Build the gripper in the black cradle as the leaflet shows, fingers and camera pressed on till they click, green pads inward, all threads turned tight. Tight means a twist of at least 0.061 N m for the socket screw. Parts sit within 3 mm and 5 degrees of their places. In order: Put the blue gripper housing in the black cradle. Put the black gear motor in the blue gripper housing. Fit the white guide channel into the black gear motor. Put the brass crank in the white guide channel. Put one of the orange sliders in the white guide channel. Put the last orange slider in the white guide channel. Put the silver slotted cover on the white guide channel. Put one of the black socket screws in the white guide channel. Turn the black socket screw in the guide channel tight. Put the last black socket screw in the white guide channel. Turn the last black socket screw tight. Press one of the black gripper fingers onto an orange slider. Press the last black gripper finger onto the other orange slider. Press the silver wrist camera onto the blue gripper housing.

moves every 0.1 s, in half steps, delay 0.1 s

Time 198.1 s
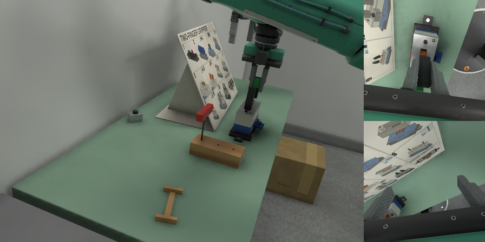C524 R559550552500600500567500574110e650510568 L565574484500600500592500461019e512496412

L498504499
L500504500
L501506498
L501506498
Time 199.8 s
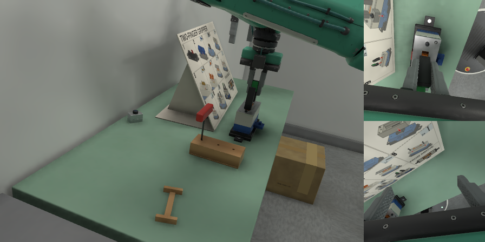C524 R559550552500600500567500574110e650510568 L565577485500600500592500461019e512498412

hold
L501498498
hold
hold
hold
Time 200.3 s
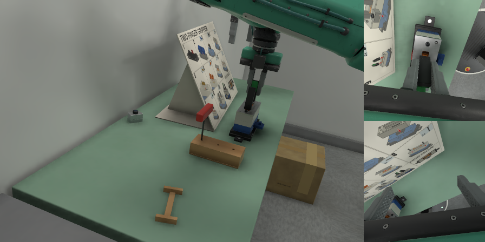C524 R559550552500600500567500574110e650511568 L564577485500600500592500461019e512498412

hold
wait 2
L503496499
hold
L503496499
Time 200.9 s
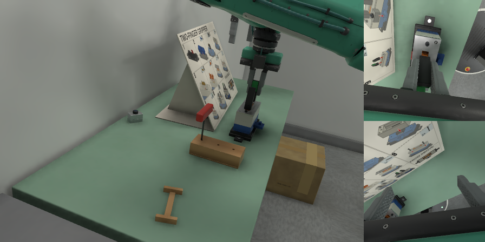C524 R559550552500600500567500574110e650510568 L565577485500600500592500461019e512498412

L502498501
L502500501
L503504499
hold
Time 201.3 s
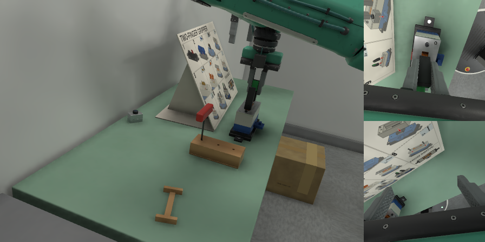C524 R559550552500600500567500574110e650510568 L565577485500600500592500461019e512498412

L501502498
L500502500
hold
L503500499
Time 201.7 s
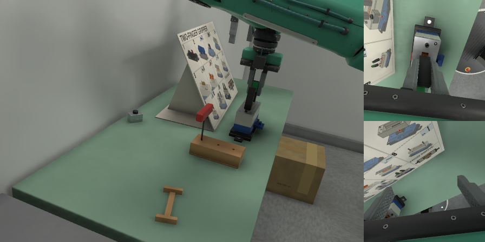C524 R559550552500600500567500574110e650510568 L565578485499600500592500461019e512499413

L504500498
hold
L502500497
L499498497
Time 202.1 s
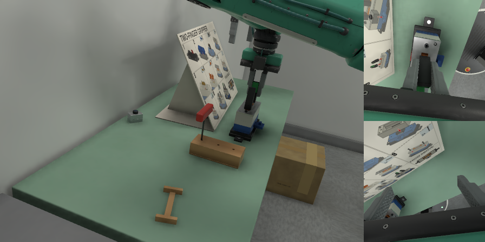C524 R559550552500600500567500574110e650510568 L565578485500600500592500461019e512499413

L499500497
L501500498
L503502499
hold
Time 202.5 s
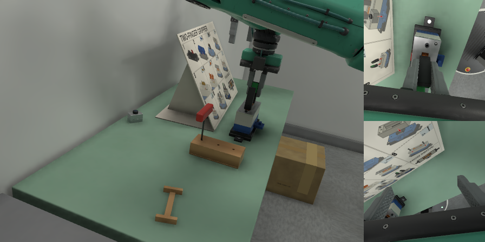C524 R559550552500600500567500574110e650510568 L565578485500600500592500461019e512499412

hold
hold
L501502498
L501506498
L501508498
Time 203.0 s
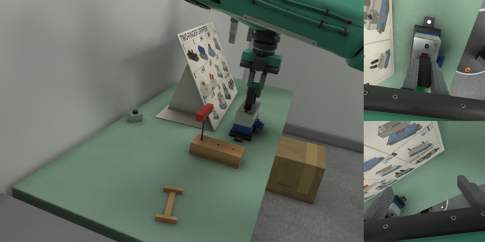C524 R559550552500600500567500574110e650510568 L565579485500600500592500461019e512499413

L501506498
L501510498
L501512498
hold
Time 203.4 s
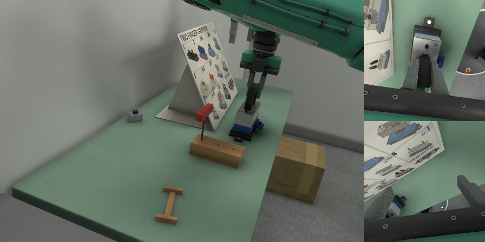C524 R560550552500600500567500574110e650510568 L565580485499600500592501461019e512500413

hold
L501506498
L501502498
L501498498
L501496498
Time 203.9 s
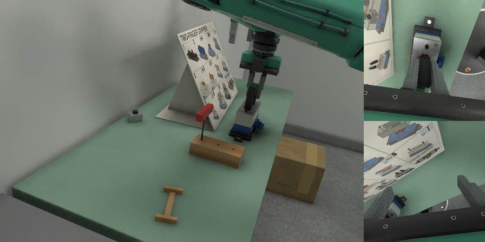C524 R559550552500600500567500574110e650511568 L565580485500600500592500461019e512500413

hold
L503496499
hold
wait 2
L501496498500500500540
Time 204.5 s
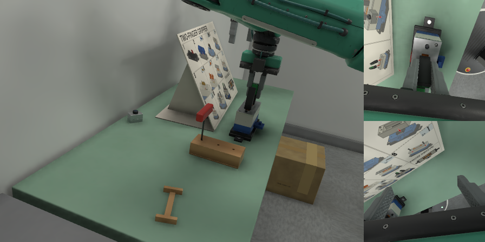C524 R559550552500600500567500574110e650510568 L565580485500600500592500461019e512500413

L501496498500500500540
L501496498500500500539
hold
hold
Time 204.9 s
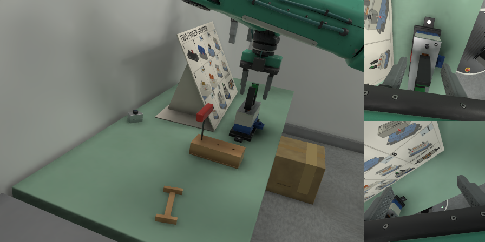C524 R559550552500600500567500574110e650510568 L565579485500600500592500461059e512500413

hold
L503488499
L503468499
L502446497502498501500
L500430496502496501500e505462484
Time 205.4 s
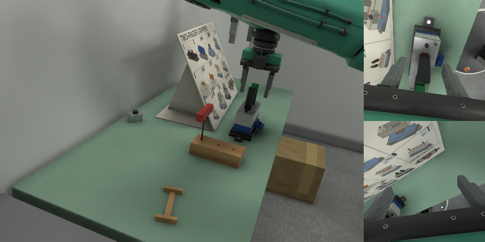C524 R559550552500600500567500574110e650510568 L565576485500600500592500461062e512499412

L490422478503490499500e500462461
L471416446504480498500e490464413
L451422421506472497500e485478378
L434436411509470496500e487494359
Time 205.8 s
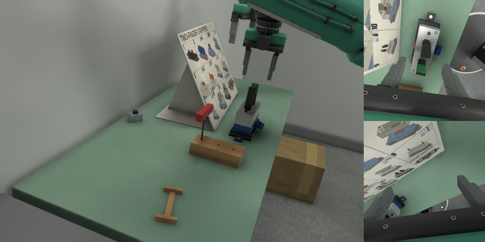C524 R560550552500600500567500574110e650511568 L562561480500600502595501469062e511490402

L414466420508468498500e489514360
L395502442508468498500e494534379
L386536466507470500500e496542410
L383556486509470501500
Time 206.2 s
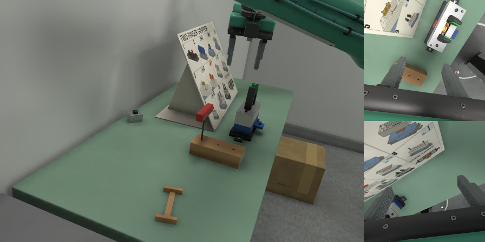C524 R559550552500600500567500574110e650510568 L545553465501600509600500491062e510492374

L385562496508468502500
L385566499508468502500
L384566498510468503500
L384566498510468503500
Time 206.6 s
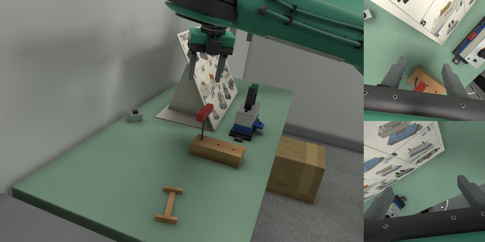C524 R559550552500600500567500574110e650511568 L520566463498599515599500514062e509502363

L385564499509468505500e497530498
L384564500509470505500e495526509
L388564507509470505500e492526521
L397562519509470505500e490526538
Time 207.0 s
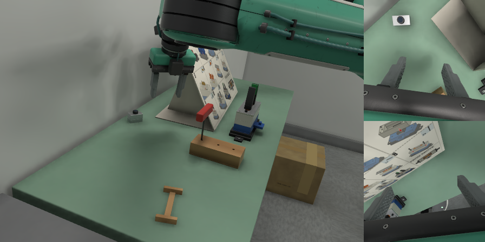C524 R559550552500600500567500574110e650510568 L496580462493598520593500536062e509509360

L423550534508474507500
L462528550506480506500
L491510548504488505500
hold
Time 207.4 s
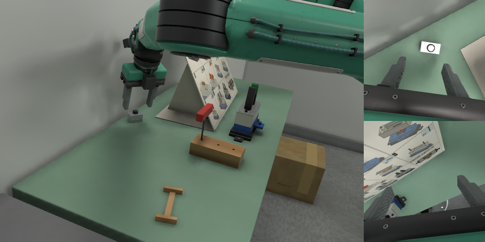C524 R559550552500600500567500574110e650511568 L479591468487597522585500552062e507513368

L503498506
hold
L503498502500500500500
L502510504
